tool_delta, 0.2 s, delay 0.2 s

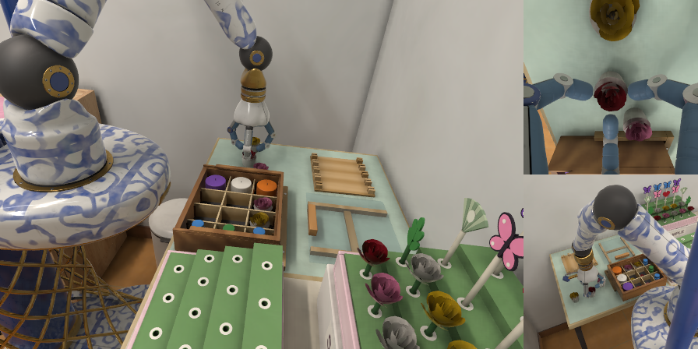R -1 409 721, 0 100 0, 81 0 -58, 40, tips 0 -29 132, 24 14 133, -24 14 133. Base. Camera 1247, 4 55 83, 100 -8 0

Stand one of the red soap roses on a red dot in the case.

R500500507500500500492t500503500i494497500m504498499 B500500500
